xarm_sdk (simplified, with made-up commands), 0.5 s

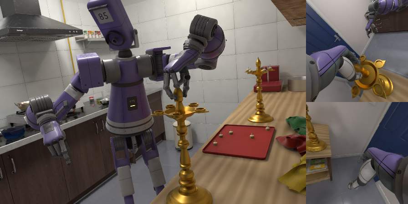R 382 -332 192, 0 26 -97, 100 0 0, 52, tips 15 1 125, 15 93 126, 6 43 74, -10 40 66. L 557 40 375, 0 0 -100, -8 100 0, 23, tips 14 -26 124, 24 -65 126, 6 -63 126, -10 -41 58. Base. Camera 1231 -256 505, -94 29 -19, 32 94 -12
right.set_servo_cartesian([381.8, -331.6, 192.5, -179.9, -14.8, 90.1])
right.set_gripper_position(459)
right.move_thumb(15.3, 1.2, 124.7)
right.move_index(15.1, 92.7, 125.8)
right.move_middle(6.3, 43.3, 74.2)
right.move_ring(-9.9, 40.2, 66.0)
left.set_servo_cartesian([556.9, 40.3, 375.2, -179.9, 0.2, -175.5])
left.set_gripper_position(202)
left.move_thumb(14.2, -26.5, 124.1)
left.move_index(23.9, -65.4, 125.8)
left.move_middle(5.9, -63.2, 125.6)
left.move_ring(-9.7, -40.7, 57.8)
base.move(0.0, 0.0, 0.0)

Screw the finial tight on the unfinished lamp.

right.set_servo_cartesian([380.9, -331.0, 192.9, -179.9, -14.8, 90.2])
right.set_gripper_position(462)
right.move_thumb(15.3, 0.9, 124.7)
right.move_index(15.1, 92.4, 125.7)
right.move_middle(6.3, 43.9, 73.7)
right.move_ring(-9.9, 40.2, 65.7)
left.set_servo_cartesian([553.3, 42.2, 376.2, -180.0, -0.4, -193.0])
left.set_gripper_position(71)
left.move_thumb(16.9, -36.5, 121.5)
left.move_index(22.5, -55.6, 123.2)
left.move_middle(5.8, -55.2, 122.4)
left.move_ring(-10.3, -42.9, 55.8)
base.move(-0.1, 0.2, 0.0)
